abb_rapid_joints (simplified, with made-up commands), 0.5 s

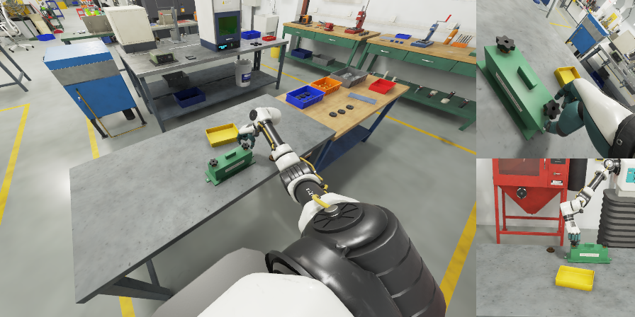R joints 33 35 68 52 -75 -38, 555 -454 118, 0 0 -100, 91 42 0, 33, tips 15 14 124, 15 81 125, 6 44 74, -10 40 66, -21 39 60. Torso joints 457. Base. Head -36 47. Camera 57 -52 708, 55 -39 -74, -58 -81 0
MoveAbsJ [33.3,34.9,67.9,52.0,-75.1,-38.0], v10, fine, tool0;
g_MoveTo 33.3;
Set_thumb [15.3,13.7,124.4];
Set_index [15.1,80.5,125.4];
Set_middle [6.1,43.5,74.2];
Set_ring [-10.0,39.9,65.8];
Set_little [-21.5,38.8,59.6];
Set_torso [457.0];
Set_base [0.0,0.0,0.0];
Set_head [-35.5,47.3];

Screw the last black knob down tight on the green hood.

MoveAbsJ [33.1,35.1,68.0,52.2,-75.0,-37.9], v10, fine, tool0;
g_MoveTo 25.8;
Set_thumb [15.3,18.7,124.4];
Set_index [15.1,75.5,125.3];
Set_middle [5.8,43.6,73.9];
Set_ring [-10.1,39.8,65.8];
Set_little [-21.0,38.9,59.0];
Set_base [-0.1,0.0,0.0];
